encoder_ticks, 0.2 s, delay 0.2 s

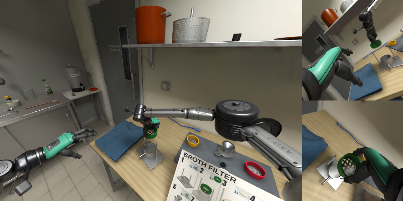R joints 87 17 -101 81 53 -89 109, 554 -62 235, 0 1 -100, 76 -65 0, 82, tips 15 0 124, 24 98 125, 6 97 125, -10 42 56, -22 42 51. L joints -6 21 22 114 88 -64 -57, 449 249 285, 48 -48 -74, -52 52 -68, 96, tips 15 12 123, 24 -105 124, 6 -106 125, -10 -40 66, -21 -39 60. Torso joints 446. Base. Camera 92 -11 685, 88 -11 -46, -12 -99 0
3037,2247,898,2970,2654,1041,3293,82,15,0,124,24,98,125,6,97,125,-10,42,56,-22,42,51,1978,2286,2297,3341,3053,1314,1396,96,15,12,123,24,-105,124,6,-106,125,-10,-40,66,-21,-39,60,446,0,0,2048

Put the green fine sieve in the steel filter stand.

2966,2198,856,2871,2631,1109,3296,68,17,29,123,23,82,126,6,84,125,-10,41,57,-21,41,51,1978,2288,2297,3344,3053,1314,1401,96,15,12,123,23,-106,124,6,-106,125,-10,-40,66,-21,-39,60,444,0,0,2048
